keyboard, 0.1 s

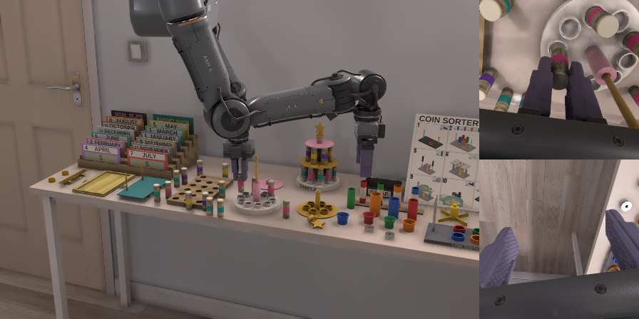R 315 538 1516, 0 100 0, 9 0 100, 94. L -2 722 1935, 4 100 -1, 97 -5 -24, 19. Base. Camera 824, 0 32 95, 100 1 0

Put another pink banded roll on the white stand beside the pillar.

L> f6 x2
